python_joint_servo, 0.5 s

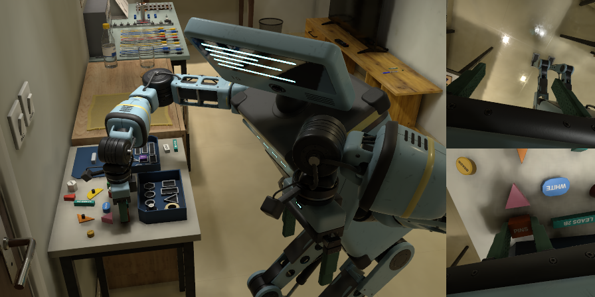R joints 121 44 -100 102 -93 80 -116, 522 -224 803, 0 0 -100, -10 -99 0, 33. L joints 48 117 19 127 133 -100 42, 297 362 1095, 0 0 -100, 0 -100 0, 110. Torso joints 341. Base. Camera 636 839 1641, -32 -80 -52, -93 37 0
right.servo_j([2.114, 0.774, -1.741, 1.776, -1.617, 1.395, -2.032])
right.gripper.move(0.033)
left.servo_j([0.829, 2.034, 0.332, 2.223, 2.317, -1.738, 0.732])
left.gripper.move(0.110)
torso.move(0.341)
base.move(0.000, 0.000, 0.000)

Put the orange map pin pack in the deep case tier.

right.servo_j([2.159, 0.783, -1.710, 1.791, -1.574, 1.451, -2.032])
right.gripper.move(0.000)
left.servo_j([0.830, 2.034, 0.332, 2.223, 2.317, -1.739, 0.732])
